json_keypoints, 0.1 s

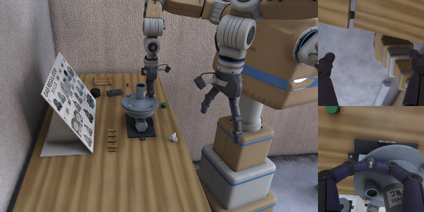R 361 -251 122, 0 0 -100, 22 98 0, 7, tips 0 -12 130, 0 11 131. L 398 294 321, 0 0 -100, 0 -100 0, 126, tips 0 75 146, 0 -74 147. Base. Camera 810 786 714, -38 -78 -49, -91 40 5
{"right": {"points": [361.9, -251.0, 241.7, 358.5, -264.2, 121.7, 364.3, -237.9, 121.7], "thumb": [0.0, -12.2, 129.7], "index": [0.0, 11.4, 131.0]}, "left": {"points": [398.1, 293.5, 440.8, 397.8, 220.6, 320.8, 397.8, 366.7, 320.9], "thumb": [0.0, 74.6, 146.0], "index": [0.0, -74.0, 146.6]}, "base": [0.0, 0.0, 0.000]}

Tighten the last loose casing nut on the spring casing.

{"right": {"points": [361.9, -250.7, 240.4, 359.6, -260.5, 120.4, 362.9, -240.8, 120.4], "thumb": [0.0, -7.2, 126.7], "index": [0.0, 1.4, 126.0]}, "left": {"points": [398.0, 293.8, 440.8, 397.8, 220.8, 320.7, 397.8, 366.9, 320.8]}, "base": [-0.1, -0.1, 0.000]}
